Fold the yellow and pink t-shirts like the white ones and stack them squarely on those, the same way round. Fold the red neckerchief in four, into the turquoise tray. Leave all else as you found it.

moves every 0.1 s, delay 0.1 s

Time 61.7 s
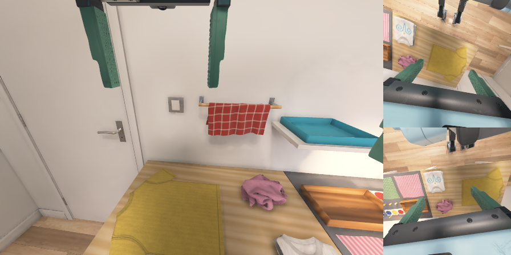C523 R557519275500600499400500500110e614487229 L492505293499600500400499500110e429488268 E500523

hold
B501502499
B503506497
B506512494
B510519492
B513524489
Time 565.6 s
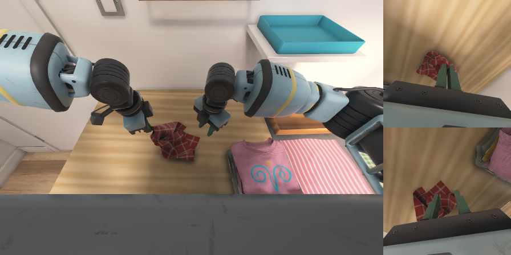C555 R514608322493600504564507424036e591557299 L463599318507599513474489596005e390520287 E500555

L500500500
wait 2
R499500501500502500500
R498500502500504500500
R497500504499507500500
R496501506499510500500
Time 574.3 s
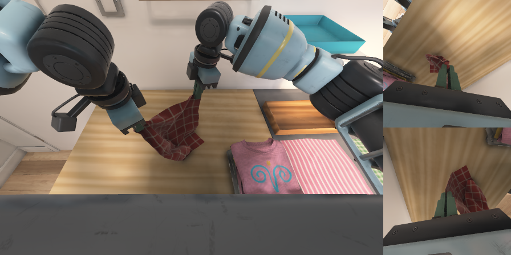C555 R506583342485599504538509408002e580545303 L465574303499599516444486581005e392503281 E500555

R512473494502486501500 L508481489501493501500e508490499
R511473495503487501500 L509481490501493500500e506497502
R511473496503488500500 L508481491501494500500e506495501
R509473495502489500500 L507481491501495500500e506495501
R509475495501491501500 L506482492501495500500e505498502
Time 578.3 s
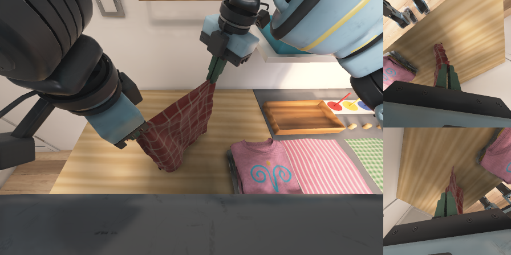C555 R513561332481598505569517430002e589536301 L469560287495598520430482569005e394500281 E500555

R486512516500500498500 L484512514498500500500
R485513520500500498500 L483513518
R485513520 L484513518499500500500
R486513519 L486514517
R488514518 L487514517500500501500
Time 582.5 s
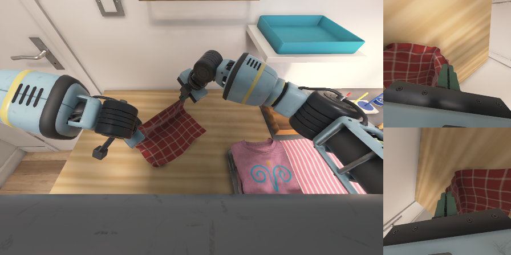C555 R492606360458586530560551438002e581563300 L447605316470586542438449559002e393529292 E500555

R518509483502501502500 L515509484502499502500e522506514
R518511483502500502500 L514512484502499502500e524508514
R517513484502500502500 L514513485502500503500e525510514
R516514484502500502500 L513513486502500503500e525512513
R516514485502500502500 L512514486502500502500e525514511
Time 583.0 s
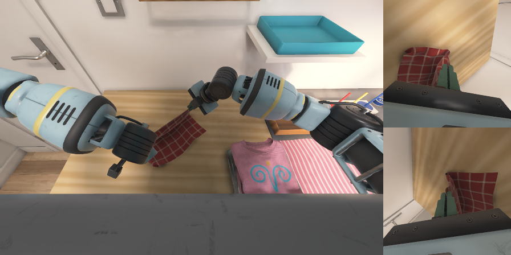C555 R501612351455583534557556440002e594569294 L455611308466582546440444557002e406535299 E500555

R516516485502501503500 L512516486502500502500e525516510
R514517487503501503500 L511518488502499503500e527519509
R514518488503500502500 L510519489502499503500e525519508
R512520489502500502500 L508520490502500503500
R510520492502500502500 L507520492502500502500
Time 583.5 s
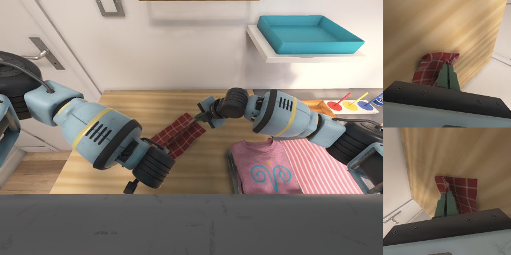C555 R508621344451579537554561443002e603575287 L461619301463579549442439554002e419544303 E500555

R508520494 L505521494501500502500
R507518495501501501500 L504519495501500502500
R505514497501501501500 L502514497
R503509498 L500509498
R502504500 L500504499500499500500
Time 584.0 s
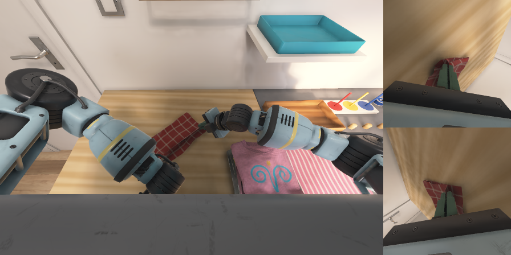C555 R511630341449577539553564444002e606579282 L464628299461576551444436552002e425551304 E500555

L499502500
hold
hold
R501500500500500499500 L499500500499500499500
R501500499498500497500 L499500499497500498500
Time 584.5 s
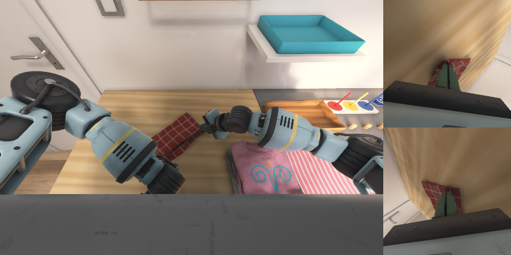C555 R511630341449577539553564444002e606579282 L464629299461576551443436552002e425552304 E500555

R500499499495500495500 L498500499495500496500
R500499498493500493500 L497500498493500493500
R500500498491500491500 L497501498491500491500e474489495
R500501498490500489504 L497501498490501490504
R500501499490500489500 L498501499489501490500
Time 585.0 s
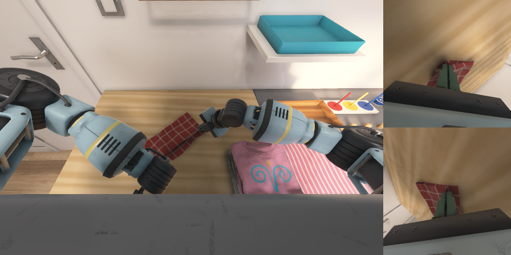C555 R511631340458586529560550437003e602576287 L463629298470586542437450559002e417549303 E500555

R500501499489499489506 L499501500489501489506
R500500499489499489500 L500500501489500489500
R500500499490499489508 L500500501490500490508
R500501499491499490500 L500501501491501490500
R500501499491500491509 L500501501491501491509
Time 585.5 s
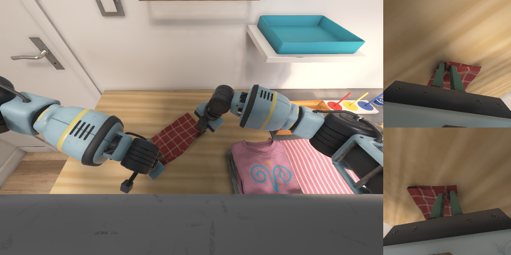C555 R511631339476597511568525431016e591571294 L463630298488596524430475567015e401546297 E500555

R499500500493500493500 L500500501493501493500
R499500501494500494504 L500500501494500494504
R500500501496500496500 L499501500496500496500
R499500500498499498500 L499501500498500497500
R500501500499500499500 L500500500
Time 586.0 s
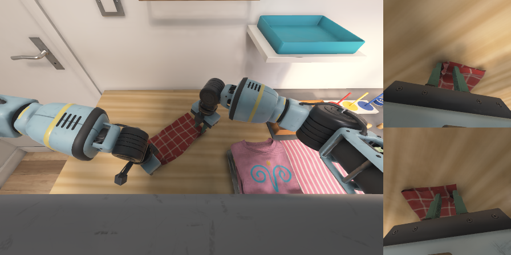C555 R511631339487599500570509430029e582569298 L463630298500599513429491570028e391545292 E500555

R500500500
hold
hold
hold
R501501499500500498500 L501501499498500500500
R502501498500500497500 L502501498497500500500
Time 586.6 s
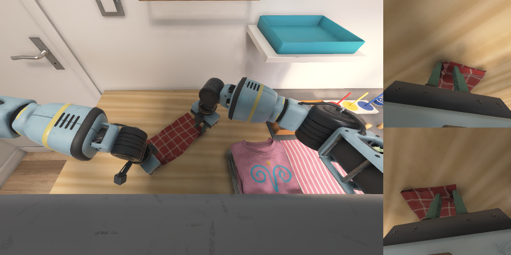C555 R511631339488599500570509429029e582569298 L463630298500599512429491570028e391545292 E500555

R503502497499500496500 L504502495496500499500
R505502495499499495500 L507502493496500499500
R507502493 L509501492497500499500
R508501492499500499500 L510501491498500499500
R508501492 L511501489
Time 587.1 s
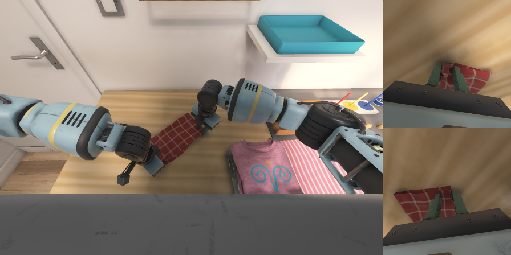C555 R514632336494600499571503430029e583568298 L467631294502600506429497570028e394547293 E500555

R507500493499500499500e507497499 L510501490e510501506
R506502495e504497500 L507502492499500499500
R504503497499500499500 L505503495
R502505498 L503504497499500499500
R501504499499500499500 L502504499499500499500
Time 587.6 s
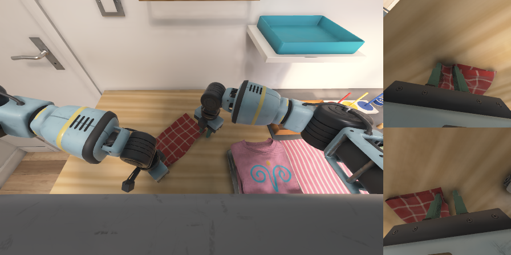C555 R517634334496600497571501429029e585568298 L470632290503600504429499570028e397548295 E500555

hold
L500502499
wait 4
R501499500 L500500500
R501496500500500500500 L500497500500500500500
R500491500501500501500 L500491500501500501500
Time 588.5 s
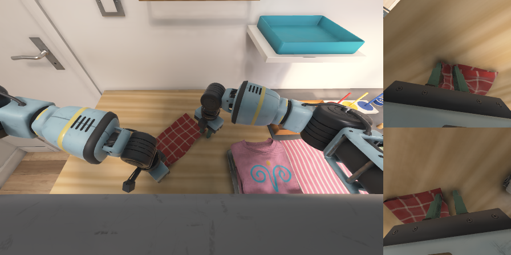C555 R517633334496600497571500430029e585568298 L470632290503600504429499570028e397548295 E500555

R499486500502500502500 L500486499
R500482500502500502500 L500482500502500502500
R500480500502500502500 L500480500502500502500
R500481500502500502500 L500481500502500502500
R501484500 L500484500502500502503
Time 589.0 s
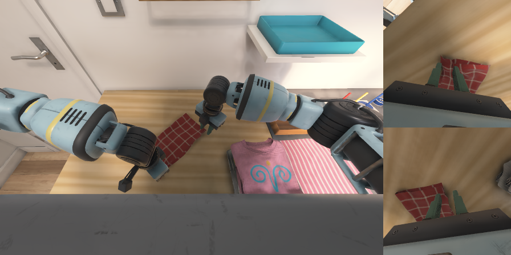C555 R517624334493600500571506430029e588564298 L470623290500600507429495570028e397543296 E500555

R500489500501500501500 L501489500
R500493500 L501494500e503491502
L500498500e502495501
hold
R499500500
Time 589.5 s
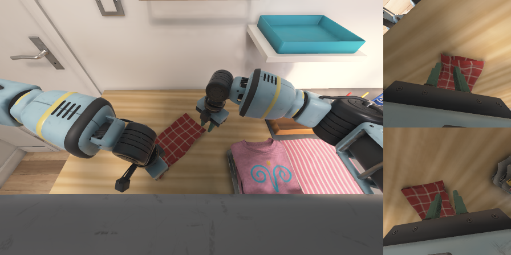C555 R517620334492600501571507430029e590563298 L471619290499600509429493570031e398540296 E500555

hold
L500500500
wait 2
R500499499500501500500 L499500501500502500500
R499498498500501500503 L497500502500505500500
R498496496500502500500 L496499504499509500500
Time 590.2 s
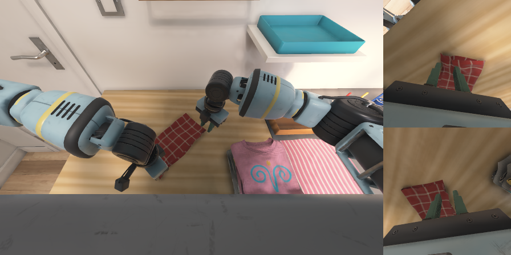C555 R516620333492600501570507429032e589563298 L470619291499600509432493573031e397539296 E500555

R496495494500504500500 L494499506498513500504
R495494493499505500500 L493499508498516500500
R494494492499505500500 L492498509498518499503
R493494492500506500500 L492498509499518499500
R492494491500507500503 L492499508499518499500
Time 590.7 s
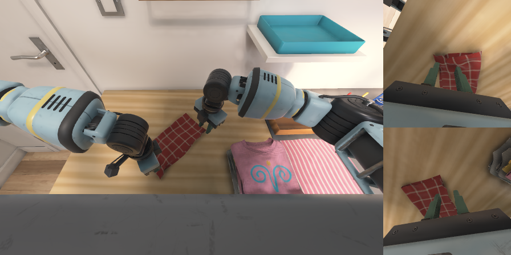C555 R514617330492600501564506424032e589562298 L467619294502600505453496588038e393538293 E500555

R492494491499508500500 L492499508499518499500
R492495491499508500500e495496502 L492499508499517499505e492494494
R491496490500508500500 L492499508499516499500
R491496490500509500500 L493498507499516499500
R490497490499509499500 L493499507499516499500
